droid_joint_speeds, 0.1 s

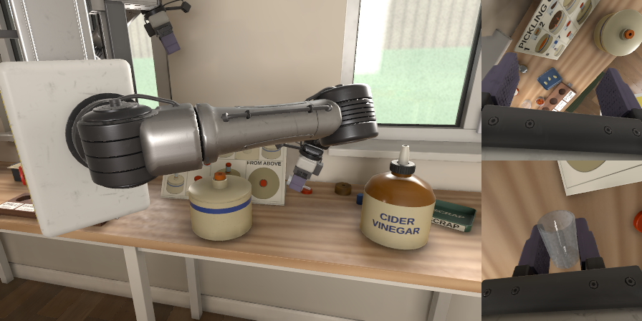R joints 93 19 -113 76 -59 65 -82, 570 -52 89, -21 28 -94, 79 61 0, 33. L joints 145 66 -93 121 120 -100 -138, 342 294 504, 35 -12 -93, -33 -94 0, 94. Torso joints 357. Base. Camera -50 -663 466, 53 78 -33, 82 -57 -3

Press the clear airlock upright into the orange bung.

[-0.04, 0.30, 0.35, 0.31, 0.44, 0.07, 0.02, 0.71, 0.00, 0.00, 0.00, 0.01, 0.01, 0.01, 0.01, 0.00, 0.000, 0.000, 0.000, 0.00]
